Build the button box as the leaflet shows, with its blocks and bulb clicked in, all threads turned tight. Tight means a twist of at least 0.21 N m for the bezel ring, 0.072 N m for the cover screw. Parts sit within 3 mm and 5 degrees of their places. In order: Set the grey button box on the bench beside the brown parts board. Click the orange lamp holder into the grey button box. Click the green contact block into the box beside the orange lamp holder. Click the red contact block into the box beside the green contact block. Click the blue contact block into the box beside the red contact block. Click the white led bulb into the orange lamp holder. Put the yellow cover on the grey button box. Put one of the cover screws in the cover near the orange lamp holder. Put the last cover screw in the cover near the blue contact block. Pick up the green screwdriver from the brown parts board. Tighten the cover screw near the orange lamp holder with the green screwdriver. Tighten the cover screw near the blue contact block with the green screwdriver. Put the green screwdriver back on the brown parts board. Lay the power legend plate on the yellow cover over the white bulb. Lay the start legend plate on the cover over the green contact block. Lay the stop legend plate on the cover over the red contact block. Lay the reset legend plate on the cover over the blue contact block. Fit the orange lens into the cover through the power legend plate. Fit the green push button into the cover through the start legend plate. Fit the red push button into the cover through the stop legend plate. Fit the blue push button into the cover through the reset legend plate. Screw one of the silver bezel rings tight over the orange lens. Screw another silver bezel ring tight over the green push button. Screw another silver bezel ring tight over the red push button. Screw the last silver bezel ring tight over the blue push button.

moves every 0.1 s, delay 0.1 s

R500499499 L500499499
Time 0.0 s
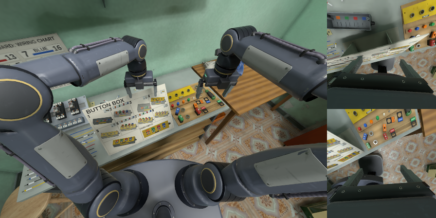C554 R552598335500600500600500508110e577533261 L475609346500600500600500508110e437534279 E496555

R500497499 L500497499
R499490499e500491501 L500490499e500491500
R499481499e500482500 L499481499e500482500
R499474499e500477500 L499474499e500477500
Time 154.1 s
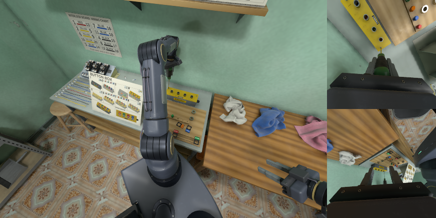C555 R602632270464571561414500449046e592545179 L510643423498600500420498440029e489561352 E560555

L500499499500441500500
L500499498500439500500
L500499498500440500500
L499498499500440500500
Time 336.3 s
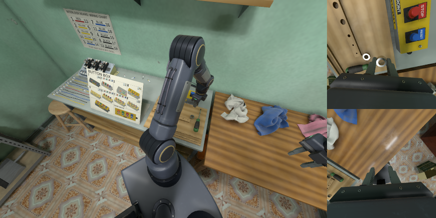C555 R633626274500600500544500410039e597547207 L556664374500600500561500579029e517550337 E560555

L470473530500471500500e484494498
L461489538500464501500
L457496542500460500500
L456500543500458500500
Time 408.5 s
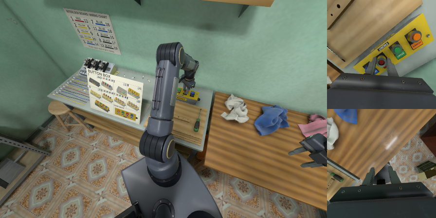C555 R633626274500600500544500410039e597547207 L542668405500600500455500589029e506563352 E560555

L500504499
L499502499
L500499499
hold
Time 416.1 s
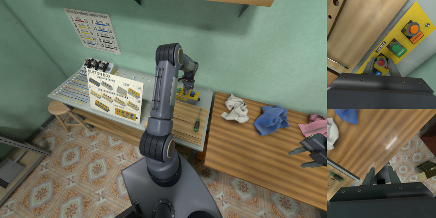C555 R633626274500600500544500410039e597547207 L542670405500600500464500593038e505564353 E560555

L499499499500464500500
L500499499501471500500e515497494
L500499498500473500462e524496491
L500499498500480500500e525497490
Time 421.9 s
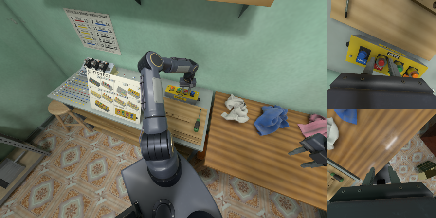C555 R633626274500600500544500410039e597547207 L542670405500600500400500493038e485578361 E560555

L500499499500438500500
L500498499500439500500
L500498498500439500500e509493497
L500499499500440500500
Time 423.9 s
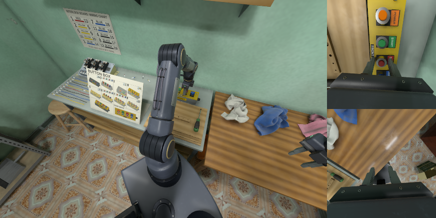C555 R633626274500600500544500410039e597547207 L542670405501600500531500595038e508564352 E560555

L500498499500440500500
L500499499500440500500e514499495
L499500498500439500500
L499500498500442500462e528500490
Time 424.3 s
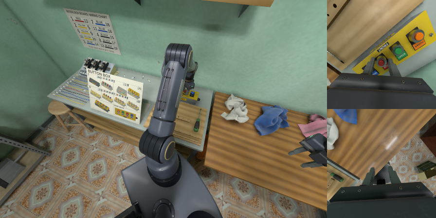C555 R633626274500600500544500410039e597547207 L542670405500600500447500585038e514563350 E560555

L500499499501463500500
L501497499501486500500
hold
hold
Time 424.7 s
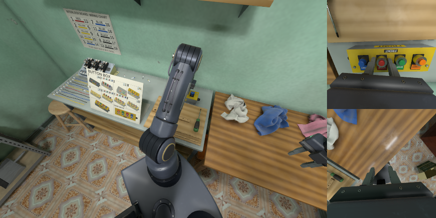C555 R633626274500600500544500410039e597547207 L542670405500600500411500545030e521562347 E560555

hold
hold
hold
L499499499500524500500e504502499
L499499499500548500500
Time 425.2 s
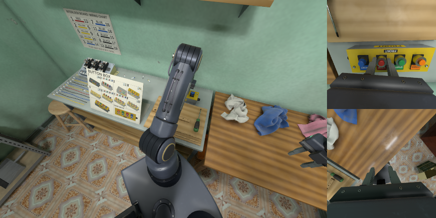C555 R633626274500600500544500410039e597547207 L542670405500600500411500545029e521562347 E560555

L499499499500559500500
L499499499500559500500
L499499499500559500500
L499499499500560500500
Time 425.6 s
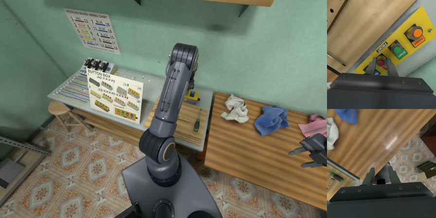C555 R633626274500600500544500410039e597547207 L542670405500600500475500597029e518562348 E560555

L499499499500560500500
L499499499500561500500
L499499499500560500500e484504508
L499499499500559500500
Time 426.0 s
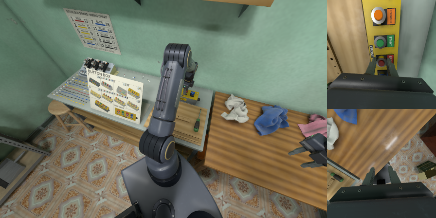C555 R633626274500600500544500410039e597547207 L542670405500600500548500588029e512563350 E560555

L499499499500559500500
L499499499500559500500
L500499499500560500500
L500499499500560500500
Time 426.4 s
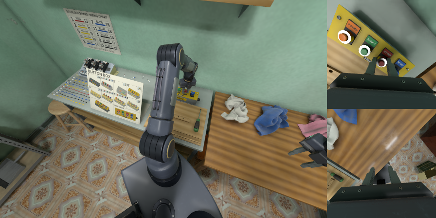C555 R633626274500600500544500410039e597547207 L542670405500600500599500511029e506564353 E560555

L500499499500559500500
L500499499500559500500e486508506
L500499499500561500500
L500499499500560500500
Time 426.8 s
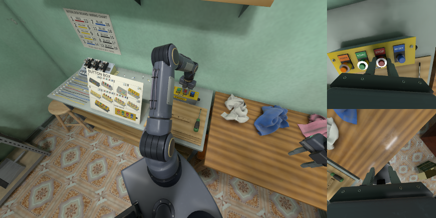C555 R633626274500600500544500410039e597547207 L542670405500600500574500433029e501566355 E560555

L499499499500560500500
L500499499500560500500
L499499499500560500500
L500499499500561500500
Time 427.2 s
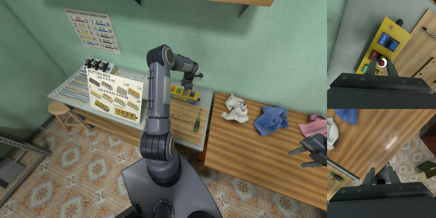C555 R633626274500600500544500410039e597547207 L542670405500600500498500400029e496569357 E560555

L499499499500560500500e488510506
L499499499500560500500
L499499499499559500500
L499499499500560500500
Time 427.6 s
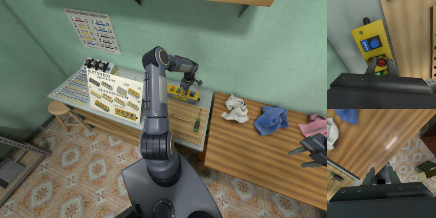C555 R633626274500600500544500410039e597547207 L542670405500600500423500436029e491572359 E560555

L499499499500560500500
L499499499500560500500e490513506
L499499499500561500500
L499499499500556500500e490513505
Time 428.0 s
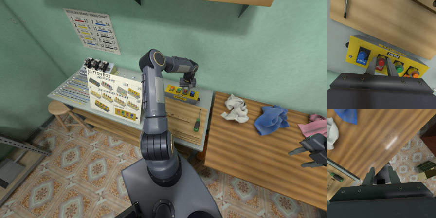C555 R633626274500600500544500410039e597547207 L542670405500600500401500516029e487576361 E560555

L500499499500537500500
hold
hold
hold
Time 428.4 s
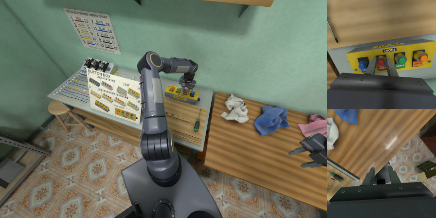C555 R633626274500600500544500410039e597547207 L542670405500600500417500555029e484579362 E560555

L500500499500509500500
L500501499500516500500
L500502499501513500500
L500502499501506500500
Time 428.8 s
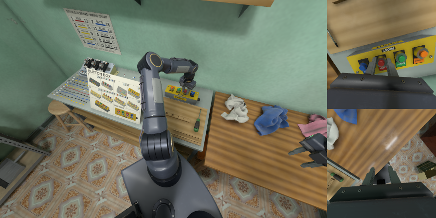C555 R634626274500600500544500410039e597547207 L542670405500600500425500566029e484580362 E560555

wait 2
L499500499
L499499499500501500510
L499499499500501500509
hold
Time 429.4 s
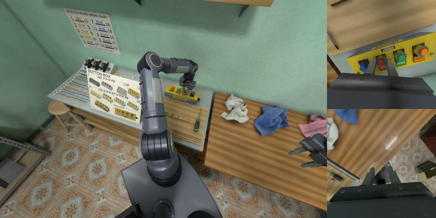C555 R634626274500600500544500410039e597547207 L542670405500600500426500568029e484580362 E560555

hold
hold
hold
L500499498500497500500
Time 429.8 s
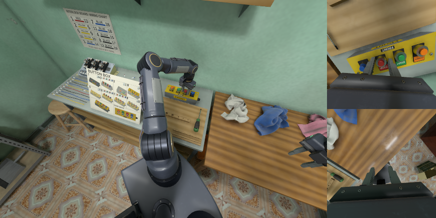C555 R633626274500600500544500410039e597547207 L542670405500600500427500568038e484580362 E560555

L500499498500481500500
L500498498500463500500
L500498499500453500500e506496499
L500498499500451500500
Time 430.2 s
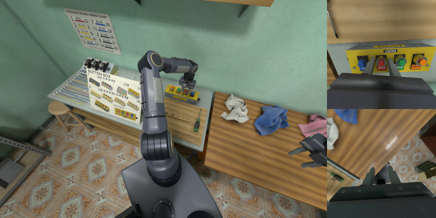C555 R633626274500600500544500410039e597547207 L542670405500600500408500539038e485578361 E560555

L500499499500451500500
L500499499500455500462
L500499499500470500500
hold
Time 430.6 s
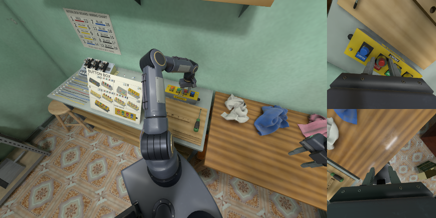C555 R633626274500600500544500410039e597547207 L542671405500600500403500475038e488576360 E560555

hold
hold
hold
hold
